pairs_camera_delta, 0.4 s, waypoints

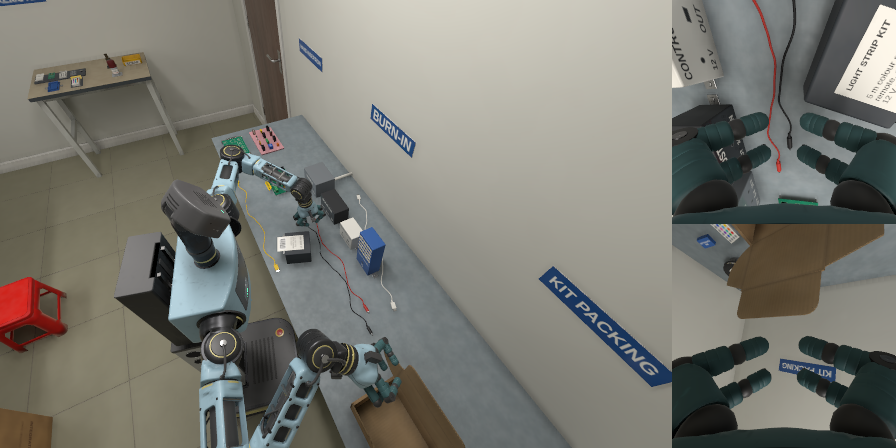R 138 349 688, 80 44 41, 1 -68 73, 25, tips 19 -20 109, 19 20 109, -19 20 109, -19 -20 109. L -111 -8 1340, 11 58 81, -92 37 -15, 26, tips 19 21 109, 19 -21 109, -19 -20 109, -19 21 109. Base. Camera 1146, 2 -63 -78

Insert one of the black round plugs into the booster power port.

R: position x=+0 y=+0 z=+0 rotation rx=+0.0 ry=+0.0 rz=+0.1 grip=+1 thumb thumb_x=+0 thumb_y=+0 thumb_z=-1 index index_x=+0 index_y=+0 index_z=+0 middle middle_x=+0 middle_y=+0 middle_z=+0 ring ring_x=+0 ring_y=+0 ring_z=+0 | L: position x=-38 y=-36 z=+92 rotation rx=-3.6 ry=-10.5 rz=-1.8 thumb thumb_x=+0 thumb_y=+0 thumb_z=+1 index index_x=+0 index_y=+0 index_z=+0 middle middle_x=+0 middle_y=+0 middle_z=+0 ring ring_x=+0 ring_y=+0 ring_z=+0 | base forward=+0 left=+0 turn_left=+0.0
